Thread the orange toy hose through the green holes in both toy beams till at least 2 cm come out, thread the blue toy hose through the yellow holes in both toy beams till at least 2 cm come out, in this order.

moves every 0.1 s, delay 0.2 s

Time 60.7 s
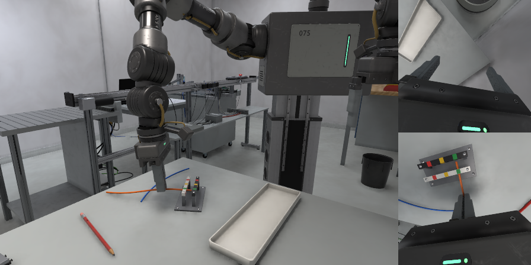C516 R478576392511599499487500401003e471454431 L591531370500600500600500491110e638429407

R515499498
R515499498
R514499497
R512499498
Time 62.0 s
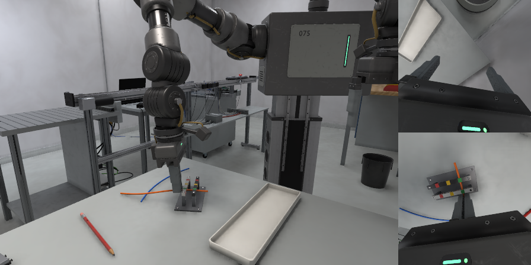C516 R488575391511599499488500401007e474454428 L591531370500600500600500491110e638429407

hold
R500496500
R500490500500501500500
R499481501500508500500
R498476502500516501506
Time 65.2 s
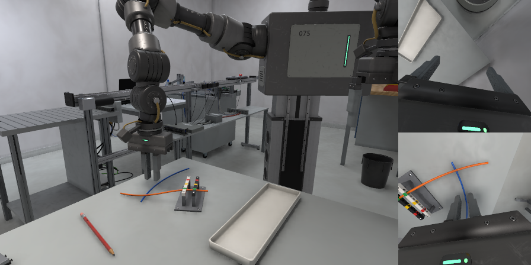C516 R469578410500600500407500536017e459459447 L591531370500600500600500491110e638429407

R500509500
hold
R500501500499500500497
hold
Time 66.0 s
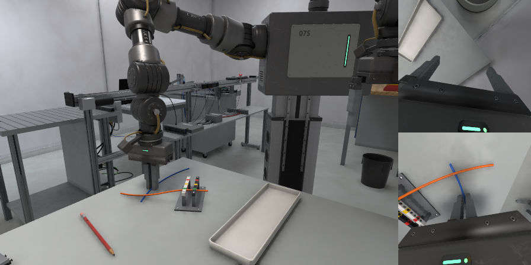C516 R469584410500600500406500535003e459463444 L591531370500600500600500491110e638429407

hold
R502499504
R504498508500498500500
R506495515499491500500
R507490519499483500500
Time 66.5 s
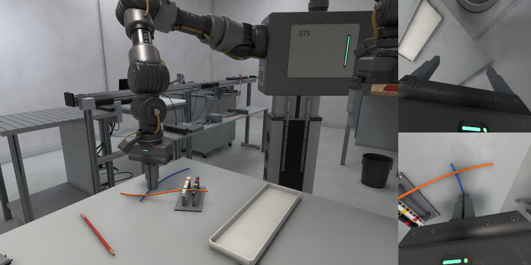C516 R469584410500600500406500535002e459463444 L591531370500600500600500491110e638429407

R505480516498472500500e493486521
R503472508498462500500e495480521
R497470496498455500500
R492475485498452500500
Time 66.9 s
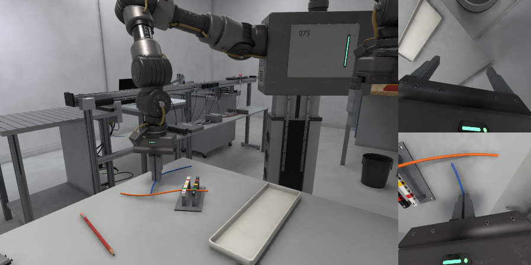C516 R471579416500600498401500510002e457459450 L591531370500600500600500491110e638429407

R486484474497450499500
R485492469497450498500
R484498468498450498500
R486503469498451498500
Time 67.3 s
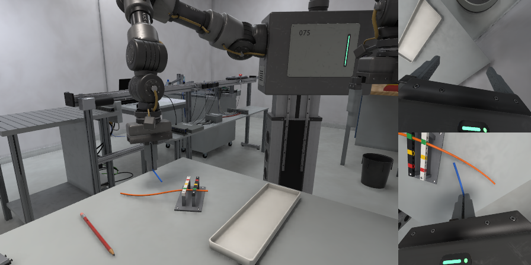C516 R468570410503600495413500450002e458452453 L591531370500600500600500491110e638429407

R494510474498453498500
R504516481498457498500
R514515489499466498500
R519510495499475498500
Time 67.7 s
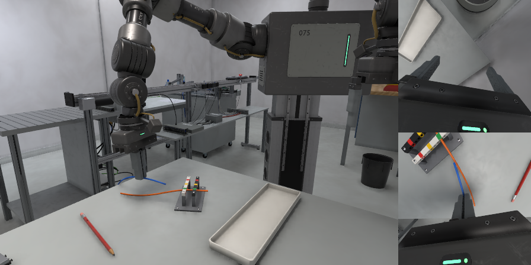C516 R464572399509600497459501409002e462453444 L591531370500600500600500491110e638429407

R519504498499486499500
R515501499
R508500499
R503500500
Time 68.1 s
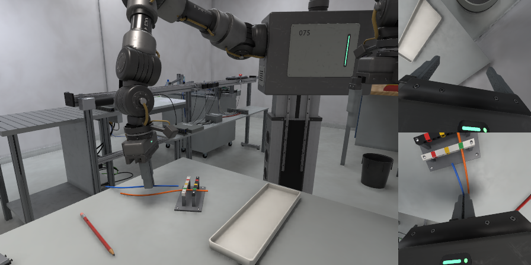C516 R470576397511599498487500401002e466455436 L591531370500600500600500491110e638429407

hold
hold
hold
R501499500
R502499500
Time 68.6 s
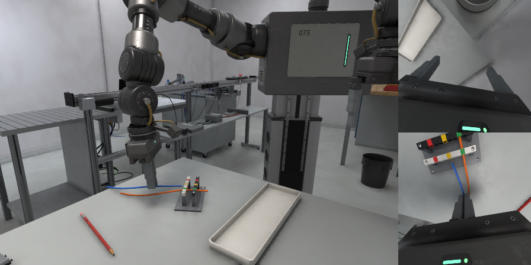C516 R471576397511599498487500401002e467454436 L591531370500600500600500491110e638429407

R504499500
R505499500
R506499500
R507500500
R508500501
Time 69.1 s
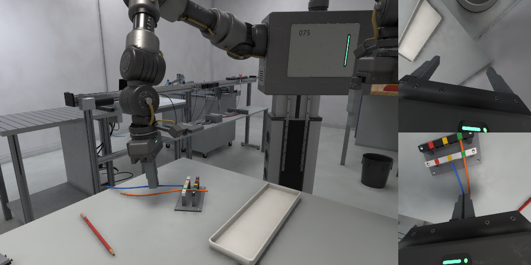C516 R472576397511599498487500401002e467454435 L591531370500600500600500491110e638429407

R508501503
R508500504
R508500505
R508500504
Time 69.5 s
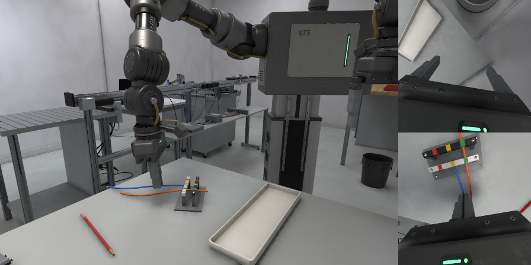C516 R475576397511599498487500401002e468454435 L591531370500600500600500491110e638429407

R508500502
R508500500
R509500499
R510499499
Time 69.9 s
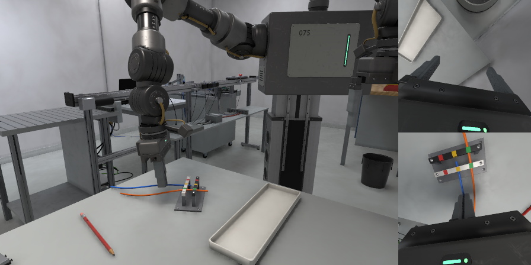C516 R478576399511599498487500401002e468453435 L591531370500600500600500491110e638429407

R512499498
R514499498
R515499498
R515498498
